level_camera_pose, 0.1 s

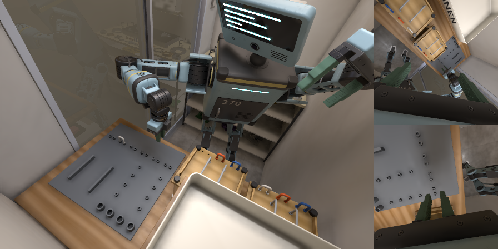R -61 602 520, 0 100 -1, 48 0 88, 21. L 323 198 332, -43 90 -1, -89 -42 -17, 110. Base. Camera 780, 7 70 71, 100 -10 0
R485650380500600499548500588021 L581549333457590499411458483110 B500500500

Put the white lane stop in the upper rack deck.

R473654385500600500547500588021
